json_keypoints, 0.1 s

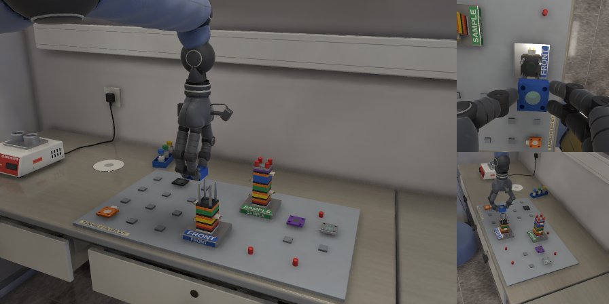R 611 -559 200, -1 1 -100, -92 -40 1, 40, tips 0 -31 176, 15 31 178, -15 31 178. Base. Camera 77 -1228 552, 65 68 -34, 73 -68 2
{"arm": {"points": [612.0, -560.4, 319.8, 638.1, -547.2, 199.7, 583.5, -571.1, 200.0], "thumb": [0.0, -31.2, 176.4], "index": [15.2, 31.1, 178.1], "middle": [-15.2, 30.7, 177.8]}, "base": [0.0, 0.0, 0.000]}

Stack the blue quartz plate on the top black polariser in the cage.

{"arm": {"points": [624.4, -582.1, 314.5, 644.0, -573.0, 194.3, 603.0, -590.9, 194.6], "thumb": [0.0, -24.6, 174.9], "index": [15.2, 25.2, 176.9], "middle": [-15.2, 24.8, 176.6]}, "base": [0.0, -0.1, 0.000]}
